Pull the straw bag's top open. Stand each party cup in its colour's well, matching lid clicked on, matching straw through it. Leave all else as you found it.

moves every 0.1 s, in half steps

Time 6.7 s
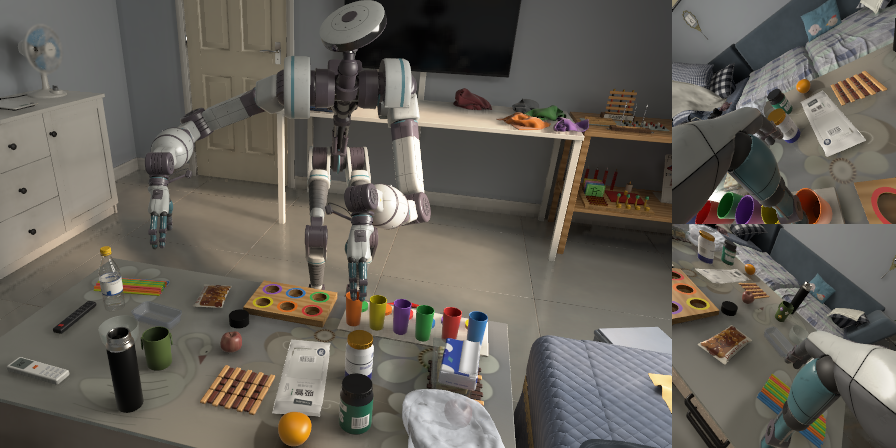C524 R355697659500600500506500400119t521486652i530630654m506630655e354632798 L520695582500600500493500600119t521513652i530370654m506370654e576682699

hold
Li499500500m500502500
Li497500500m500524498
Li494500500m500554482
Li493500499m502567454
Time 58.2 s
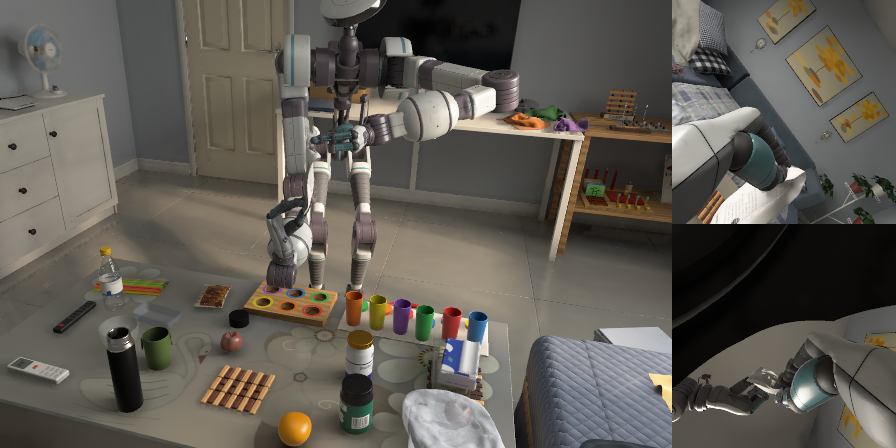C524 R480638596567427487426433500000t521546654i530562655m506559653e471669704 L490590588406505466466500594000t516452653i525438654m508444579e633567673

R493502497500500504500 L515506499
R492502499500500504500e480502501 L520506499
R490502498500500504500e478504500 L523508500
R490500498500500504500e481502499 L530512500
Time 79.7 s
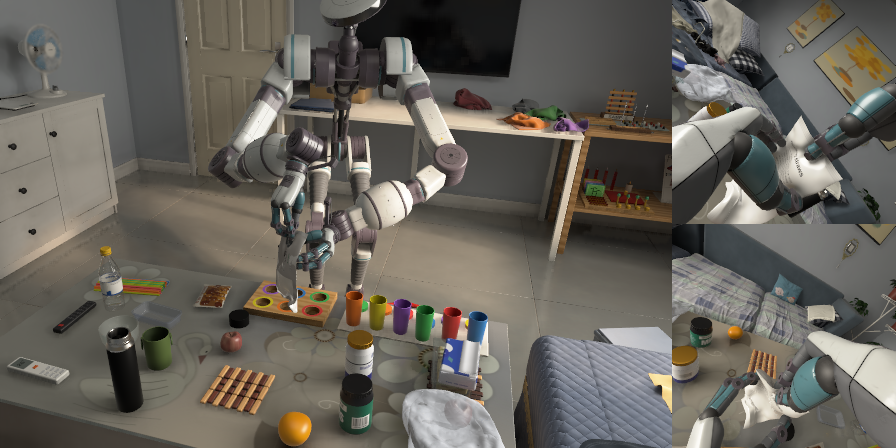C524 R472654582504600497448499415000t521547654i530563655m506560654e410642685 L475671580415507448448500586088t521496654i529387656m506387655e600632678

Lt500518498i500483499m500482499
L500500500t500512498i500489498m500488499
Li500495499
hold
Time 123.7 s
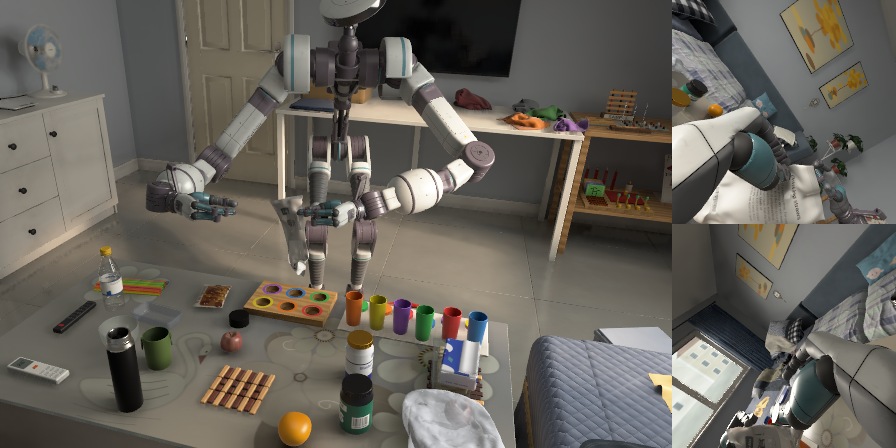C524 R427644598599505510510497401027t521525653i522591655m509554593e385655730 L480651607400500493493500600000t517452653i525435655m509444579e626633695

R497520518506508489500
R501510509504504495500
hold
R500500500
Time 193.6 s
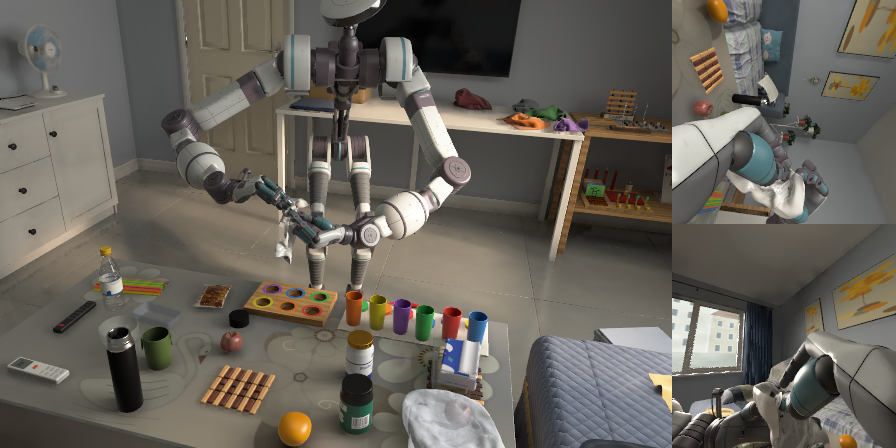C524 R467645610587544477519428433000t521542653i524572655m509554593e356621732 L473651604418444515538466586000t514448653i526437655m509444579e607648695

Rt500504500i501495500
Rt500504500i501495500
Rt500504500i501495500
Rt500505500i501495499
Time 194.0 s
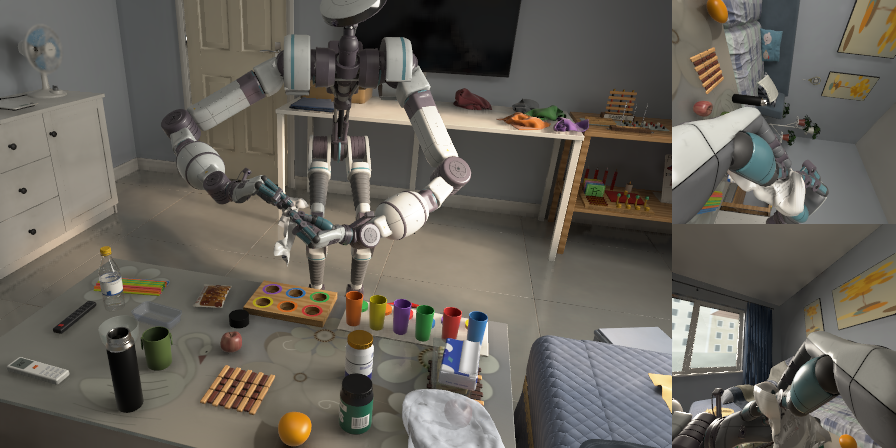C524 R467645610587544477519429433000t522546653i525567655m509554593e356621732 L473651604418444515538466586000t514448653i526437655m509444579e607648695

Rt500505500i501494499
Rt500506500i500495499
Rt500506498
Rt502520493i503483493m500500497
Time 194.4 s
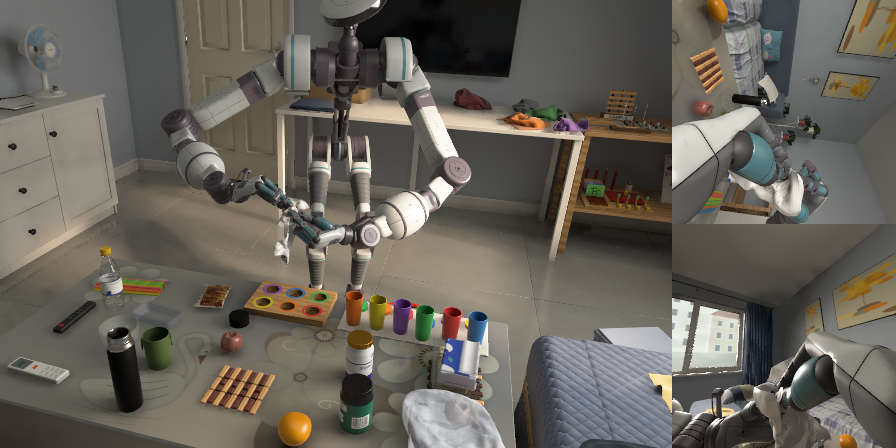C524 R467645610587545477519429433000t521547655i525564655m509554593e356621732 L473652604418444515538466586000t514447653i526437655m509444579e607648695

Rt504534486i506470486m500499496
Rt504539483i506466482
Rm500500496
Rm500500496
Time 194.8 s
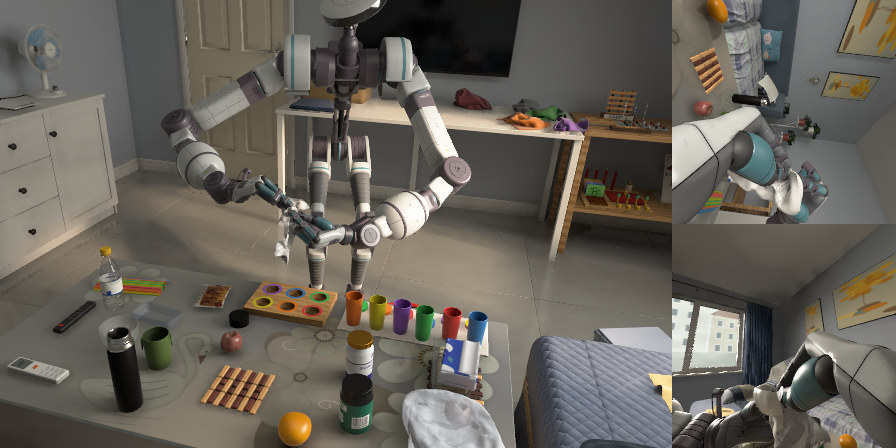C524 R467645610587545477519429433000t521548654i526563655m509554588e356621732 L473651604418444515538466586000t514447653i526437655m509444579e607648695

Rm500500496
Rt505538483m500500496
Rm500500496
Ri506466482m500500496
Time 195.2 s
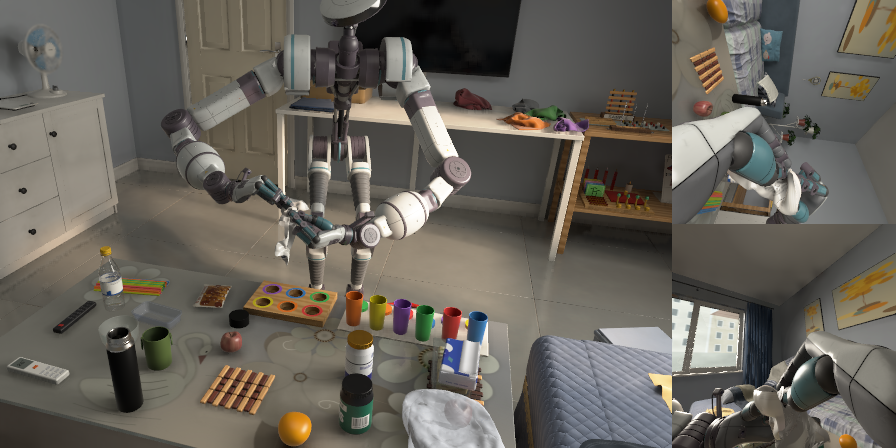C524 R467645610587545477519429433000t520549654i526563655m509554583e356621732 L473652604418444515538466586000t514447653i526437655m509444579e607648695

Rm500501497
Rm500501498
Rm500501498
Rm500501498
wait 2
Rt504529488i504475488m500500502
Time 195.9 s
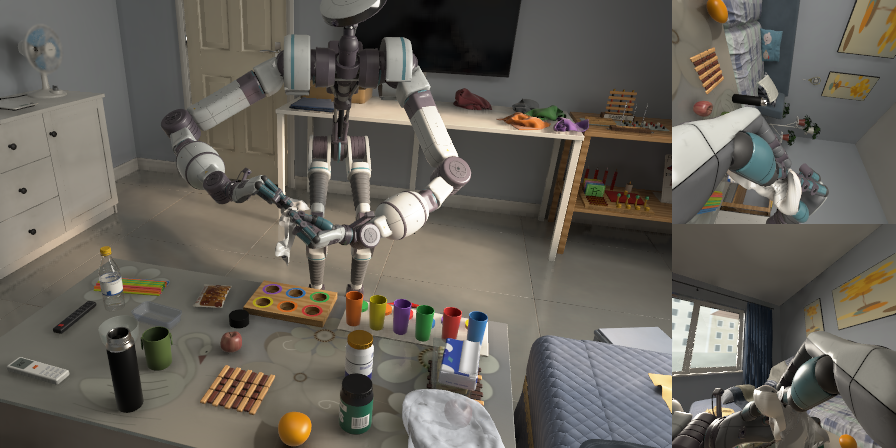C524 R467645610587545477519429433000t520549654i526563655m509556578e356621732 L473652604418444515538466586000t514447653i526437655m509444579e607648695

Rt502508496i500495497m500499508
Rt501490500i497514501m500500510
Rt501485500i496521501m500501509
Rt502485500i498519500m500500507
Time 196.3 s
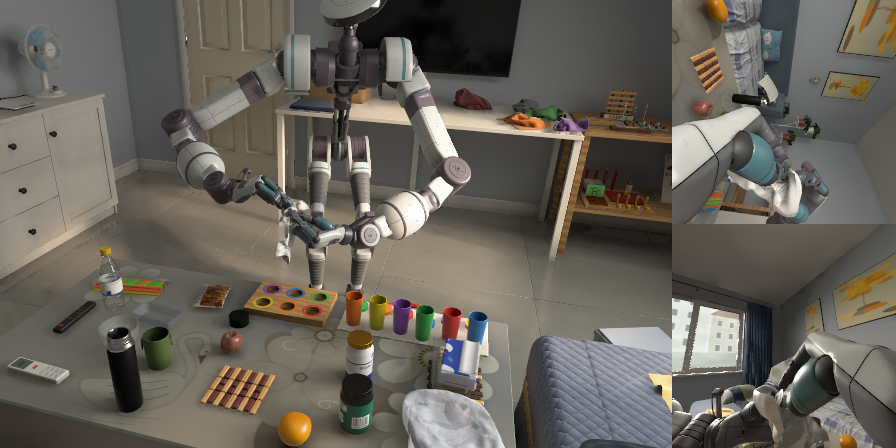C524 R467645610587544477519429433002t521542653i524574655m509555588e356621732 L473651604418444515538466586000t514447653i526437655m509444579e607648695

Rt501491499i499508499m500499505
Rt500498500i500500499
Rt500501500i500498500
hold
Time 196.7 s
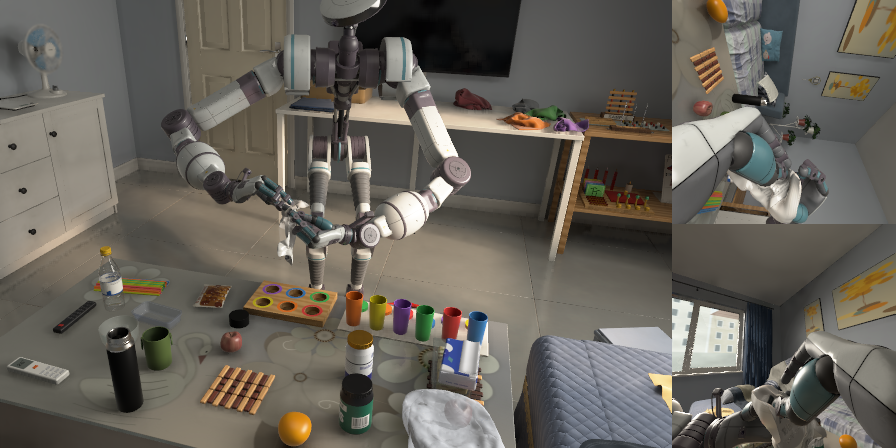C524 R467645610587544477519428433013t521534653i523582655m509554593e356621732 L473651604418444515538466586000t514447653i526437655m509444579e607648695

hold
hold
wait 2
R496500500
R490498503
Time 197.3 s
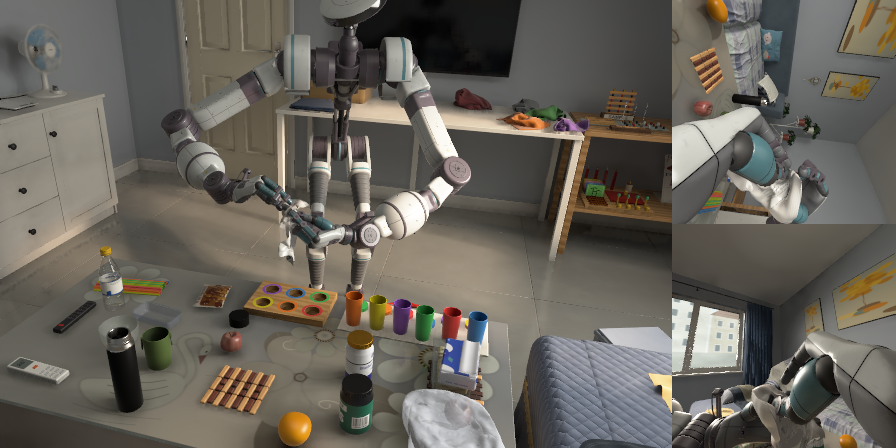C524 R467645610587544477519428433012t522535653i523581655m509554593e356621732 L473651604418444515538466586000t514447653i526437655m509444579e607648695

R483494504
R480492508
R478492509
R478492507
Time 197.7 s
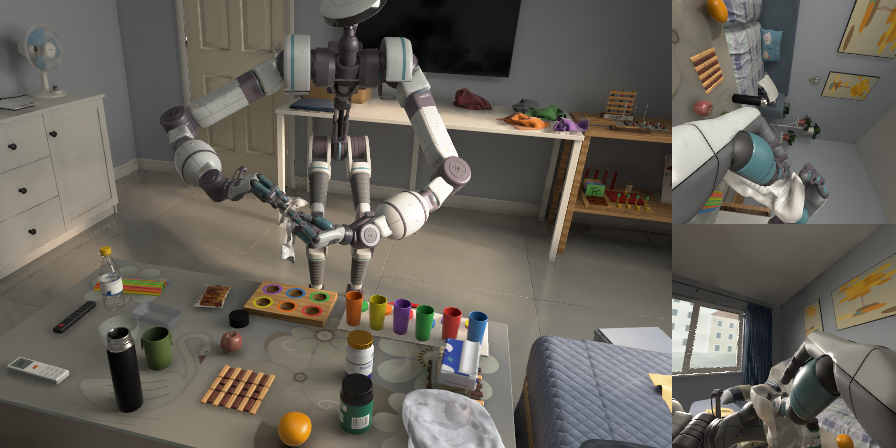C524 R463644611586545477519429433012t522535653i523581655m509554593e354618734 L473651604418444515538466586000t514447653i526437655m509444579e607648695

R481492506
R486494503
R493498502
hold
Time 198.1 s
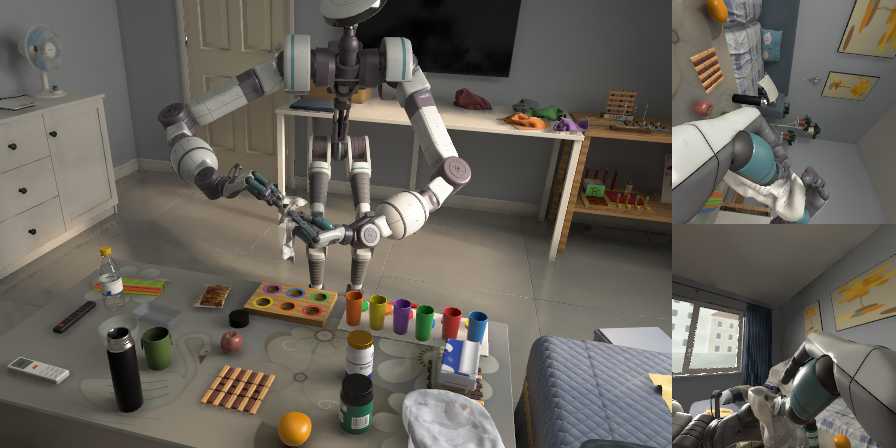C524 R460642612587544477519428433012t521535653i523581655m509554593e353616736 L473651604418444515538466586000t514447653i526437655m509444579e607648695

hold
R504504500501498503500
R509506499504496506500
R513506499507492511500
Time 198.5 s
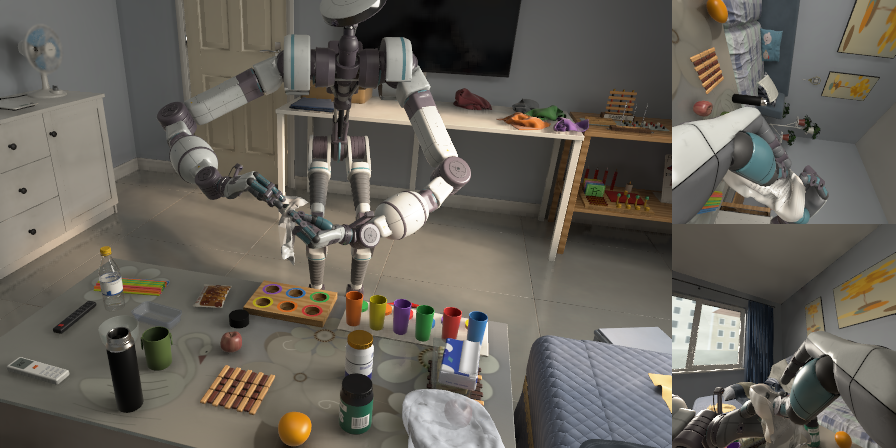C524 R461643612586547480522430432012t521535653i523581655m509554593e352615734 L473651604418444515538466586000t514447653i526437655m509444579e607648695

R516508497508490514500
R518510496510490514500
R518512496508492512500
R514508497505494508500
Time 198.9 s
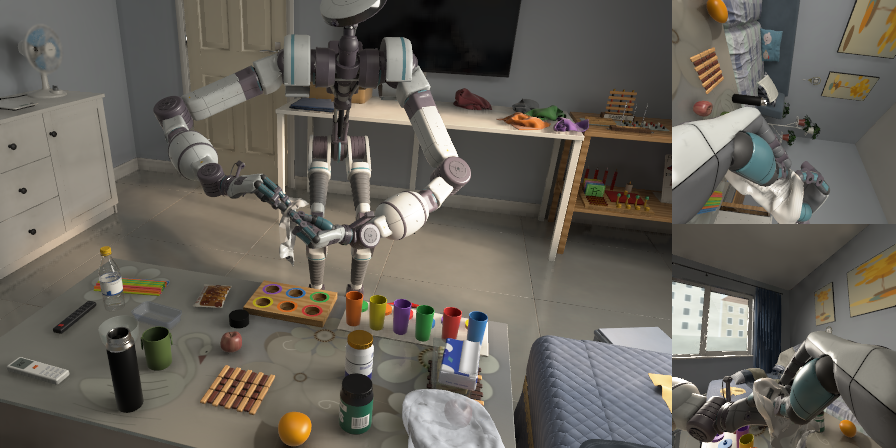C524 R465646612582556488533437430012t521535653i523581655m509554593e352608727 L473651604418444515538466586000t514447653i526437655m509444579e607648695

R512504496504496506500
R511500493
R511500493
R510502497
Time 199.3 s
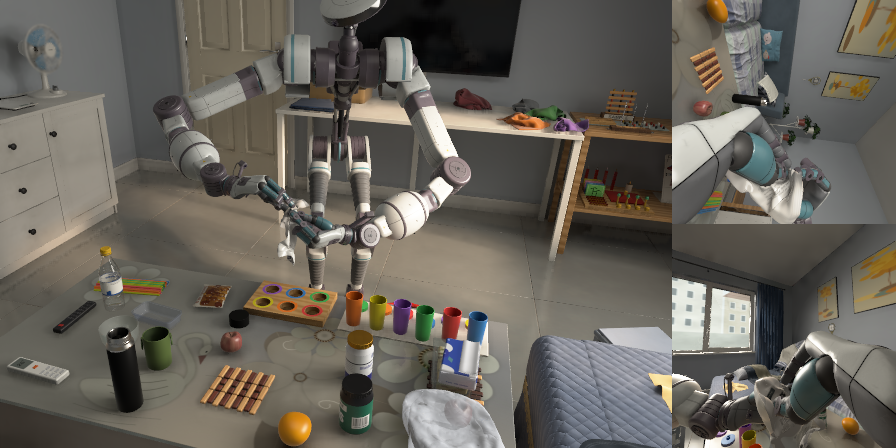C524 R467647611581557490535438429012t521535653i523581655m509554593e352607724 L473651604418444515538466586000t514447653i526437655m509444579e607648695

R507502498
hold
R501500498
Rt500504499i500496499m500500499
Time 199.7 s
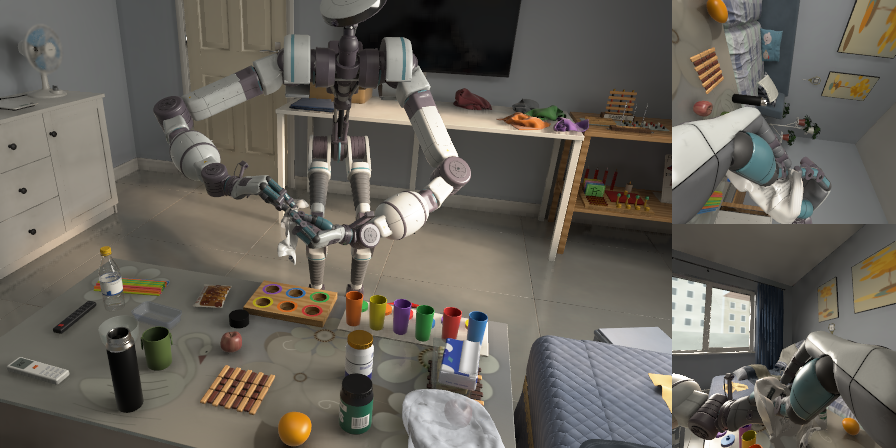C524 R468647610581557490535438429012t521535653i523581655m509554593e353607723 L473651604418444515538466586000t514447653i526437655m509444579e607648695

Rt500508498i501492498m500499496
Rt501509498i502491498
Rt500498501i500502501m500500501
Rt500499501i500501501m500501501
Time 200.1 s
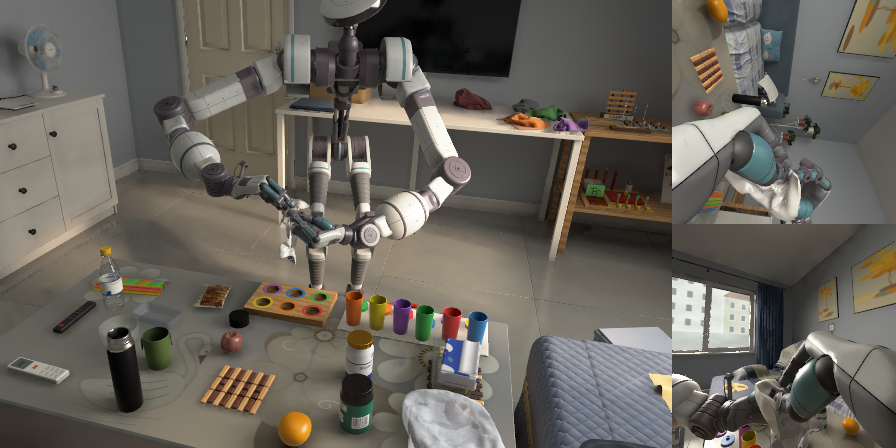C524 R468647610581557490535438429003t522541652i524576654m509554591e353607723 L473651604418444515538466586000t514447653i526437655m509444579e607648695

Rt500500501i499500500m500501497
Rt500502500m500500496
Ri500499500m500500496
Rt500499500i500501501m500500497
